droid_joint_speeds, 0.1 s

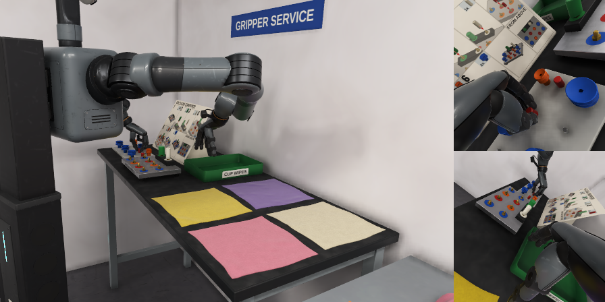R joints 66 80 -83 106 -61 39 132, 488 -136 147, -1 1 -100, 34 94 1, 96, tips 17 -13 122, 29 106 123, 6 107 125, -18 107 121. L joints 28 66 -33 77 98 -53 -47, 602 418 36, 1 0 -100, -71 70 -1, 5, tips 16 -36 123, 24 -58 125, 6 -57 124, -13 -41 59. Torso joints 719. Base. Camera -471 -973 452, 77 59 -24, 62 -79 4

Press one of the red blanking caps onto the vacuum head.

[0.00, 0.01, 0.00, 0.00, 0.00, 0.01, 0.00, 0.00, 0.000, 0.000, 0.000, 0.000, 0.000, 0.000, 0.000, 0.000, 0.000, 0.000, 0.000, 0.000, 0.08, 0.28, -0.02, 0.24, 0.14, -0.07, 0.18, 1.00, 0.000, 0.000, 0.000, 0.000, 0.000, 0.000, 0.000, 0.000, 0.000, 0.000, 0.000, 0.000, -0.003, 0.000, 0.000, 0.00]
